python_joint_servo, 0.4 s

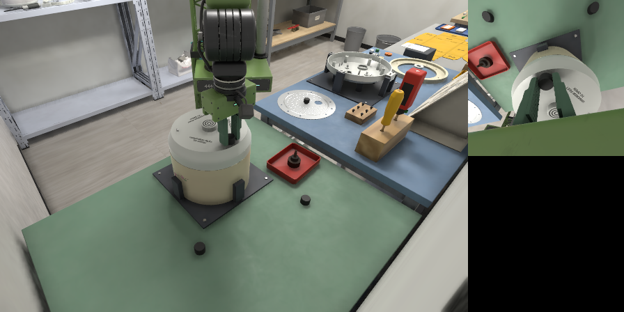R joints 0 32 102 0 46 -36, 826 5 178, 0 0 -100, 59 -81 0, 24. Torso joints 568. Base. Camera 1347 -14 585, -75 4 -66, 5 100 0
arm.servo_j([-0.006, 0.554, 1.781, 0.000, 0.808, -0.621])
arm.gripper.move(0.024)
torso.move(0.568)
base.move(0.000, 0.000, 0.000)

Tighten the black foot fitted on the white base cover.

arm.servo_j([-0.006, 0.554, 1.781, 0.002, 0.807, 0.039])
arm.gripper.move(0.015)
